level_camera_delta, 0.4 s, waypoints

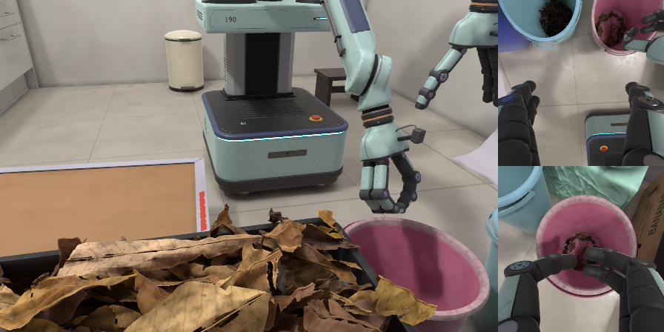R 309 415 610, 25 88 -41, -81 -4 -59, 11, tips 0 -18 159, 15 15 160, -15 15 161. L 469 232 778, 0 100 0, -98 0 -22, 152, tips 0 92 177, 15 -91 178, -15 -91 178. Camera 716, 1 46 89, 100 -1 0

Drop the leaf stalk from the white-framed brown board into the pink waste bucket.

R500435500500500500533t500482501i500519501m500518500 L500500500
